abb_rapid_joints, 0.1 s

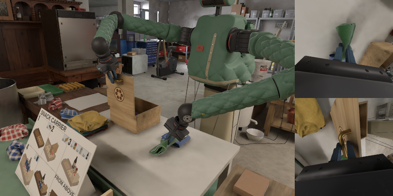R joints 105 32 -114 90 -61 90 -46, 785 -144 324, -38 -6 -92, -92 -12 38, 18. L joints 85 55 -114 109 93 -40 56, 699 217 76, 6 -45 -89, 13 -88 45, 11. Torso joints 792. Camera 1325 798 616, -60 -72 -35, -77 63 2
T_ROB_R: MoveAbsJ [105.3,32.1,-114.4,90.2,-61.4,90.0,-46.3], vmax, fine, tool0;
T_ROB_R: g_MoveTo 17.8;
T_ROB_L: MoveAbsJ [84.7,54.8,-114.3,108.8,92.7,-40.3,55.8], vmax, fine, tool0;
T_ROB_L: g_MoveTo 10.8;
Set_torso [792.3];

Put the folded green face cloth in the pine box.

T_ROB_L: MoveAbsJ [86.7,54.6,-113.7,110.3,93.0,-42.5,58.1], vmax, fine, tool0;
T_ROB_L: g_MoveTo 5.8;
